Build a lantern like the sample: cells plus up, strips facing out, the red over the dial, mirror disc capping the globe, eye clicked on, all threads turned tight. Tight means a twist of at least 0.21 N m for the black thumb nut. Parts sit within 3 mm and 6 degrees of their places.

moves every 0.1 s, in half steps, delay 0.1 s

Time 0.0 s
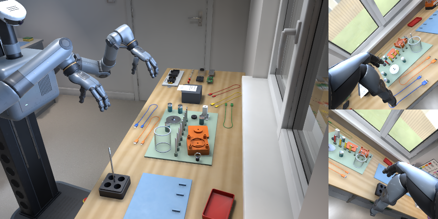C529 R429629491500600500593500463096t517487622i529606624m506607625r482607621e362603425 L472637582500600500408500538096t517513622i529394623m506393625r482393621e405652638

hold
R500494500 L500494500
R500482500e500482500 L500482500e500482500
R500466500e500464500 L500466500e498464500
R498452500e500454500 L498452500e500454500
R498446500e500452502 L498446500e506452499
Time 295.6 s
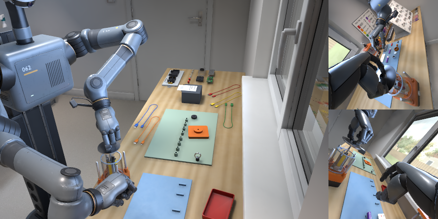C529 R469657398531587539554450568018t517523623i526570625m506544575r487540567e379613417 L450650446508600496455507589007t517470608i525440609m506455563r486457557e469579552

L500510500
L500510500
L500510500
L500510500
L498512501
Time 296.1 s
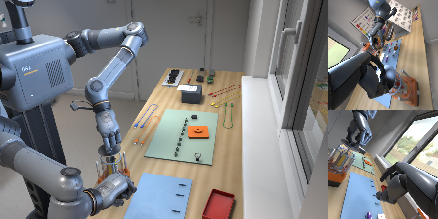C529 R469657398531587539554450568018t517523623i526570625m506544575r487540567e379613417 L450653446508600496455507589007t517470608i525440609m506455563r486457557e470581551

L498510501
L500510500
L500510500
L498512501
L498512501
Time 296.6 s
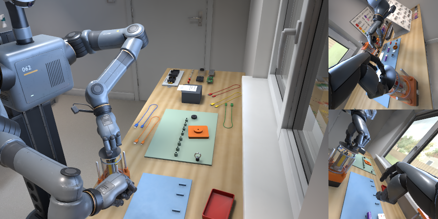C529 R469657398531587539554450568018t517523623i526570625m506544575r487540567e379613417 L450656446508600496455507589007t517470608i525440609m506455563r486457557e470583551

L500510500
L500510500
L500510500
L501510502e499500498
L501510502
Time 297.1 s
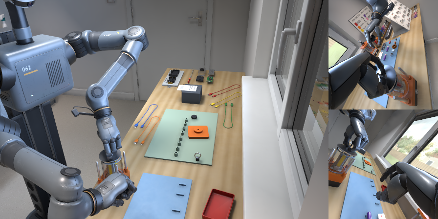C529 R469657398531587539554450568018t517523623i526570625m506544575r487540567e378614417 L450660446508600496455507589007t517470608i525440609m506455563r486457557e470585550

L500510500
L500510500
L498512501t503494498i500508495
L498510501t502497499i500505496
L500500500t502495499i499506496
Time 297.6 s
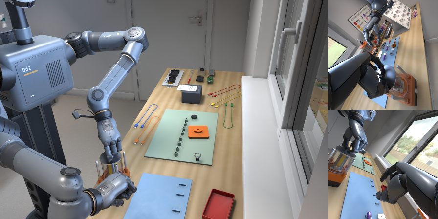C529 R469657398531587539554450568018t517523623i526570625m506544575r487540567e378614417 L450662446508600495455508589007t517471607i525440609m506455563r486457557e470586550

L500498500
hold
hold
hold
hold
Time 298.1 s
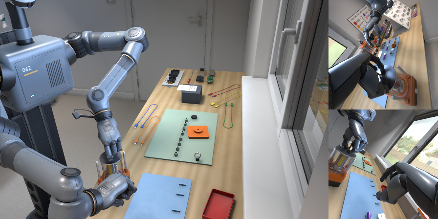C529 R469658398531587539554450568018t517523623i526570625m506544575r487540567e378614417 L450662446508600496455507589007t517471608i525439609m506455563r486457557e470586550

L498500501t501496499i500504498
Lt500499500i500501500
Lt500501500i500499500
Lt500502500i500498500
Lt500503500i500498500
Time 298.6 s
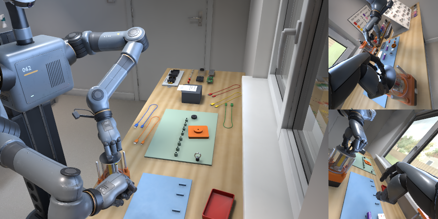C529 R469657398531587539554450568018t517523623i526570625m506544575r487540567e378614417 L450662446508600496455507589008t517471608i525438609m506455563r486457557e470586550

Lt500503501i500497500
L500500500t500504500i500494500m500500502r500501502
Lm500503505r500501505
Lt500503500m500500507r500501505
Lt500501500m500500507r500501505
Lm500499507r500501505
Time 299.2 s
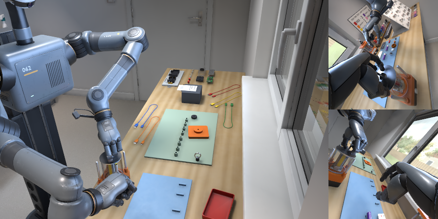C529 R469657398531587539554450568018t517523623i526570625m506544575r487540567e378614417 L450662446508600496455507589015t517476608i526432609m506457568r487458561e470586550

Lr500501505
hold
hold
L500484500t500504501i500496500
L504472505t500511501i501490500
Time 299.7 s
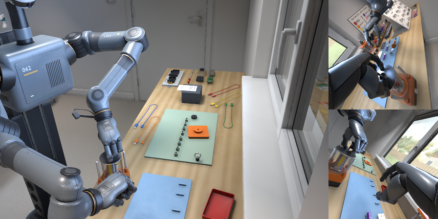C529 R469657398531587539554450568018t517523623i526570625m506544575r487540567e378614417 L450662446508600496455507589016t517476607i526432609m506456575r487460567e470586550

L527474527498488501500t500511503i501489503
L550486553500476504500
L570500571499468507500e505492571
L578510578499464507500e503494574
L576516579498464505500e500502573
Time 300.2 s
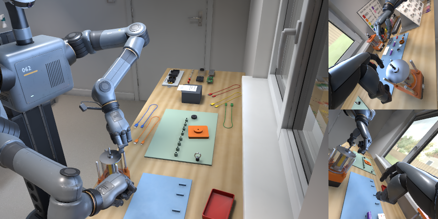C529 R469657398531587539554450568018t517523623i526570625m506544575r487540567e378614417 L460657456506600496442507581033t517488611i527420612m506456575r487460567e471583561

L576518579498464505500e496506571
L577520581498464505500e492506566
L579522580498464505500e490504567
L579522580496464506500e487506560
L578522578495464504500e486504558
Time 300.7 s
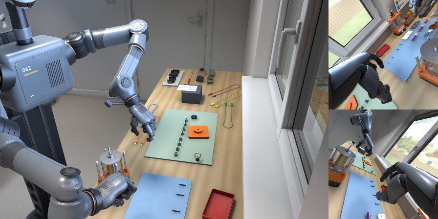C529 R469657398531587539554450568018t517523623i526570625m506544575r487540567e378614417 L480662477501600494418504557033t517488611i527420612m506456575r487460567e470584580

L576522579495464504500e484504550
L574524580495464504500e483504548
L576526579497462504500e486504540
L576526579497464504500e486504536
L576528579495464503500e487504528
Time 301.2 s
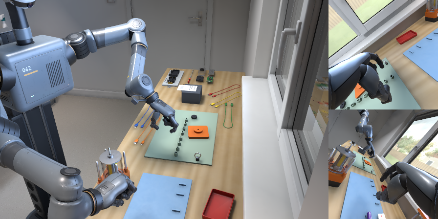C529 R469657398531587539554450568018t517523623i526570625m506544575r487540567e378614417 L501668499499599490404502526033t517488611i527420612m506456575r487460567e466585593

L576528579495464503500
L576528579495464503500
L576528579494464501500
L573532578494464501500
L572536576494466501500e502510499
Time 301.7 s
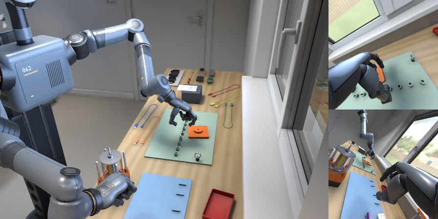C529 R469657398531587539554450568018t517523623i526570625m506544575r487540567e378614417 L522676520501599484400500493033t517488611i527420612m506456575r487460567e463587600

L569540573496468500500
L561540566496470500500
L542538546497478499500
L525528524499488498500
L509516509
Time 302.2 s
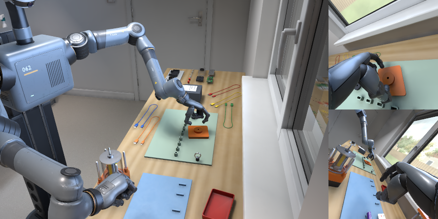C529 R469658398531587539554450568018t517523623i526570625m506544575r487540567e379614417 L539687538505598480406497465033t517488611i527420612m506456575r487460567e464593599

hold
hold
hold
hold
hold
L500502500
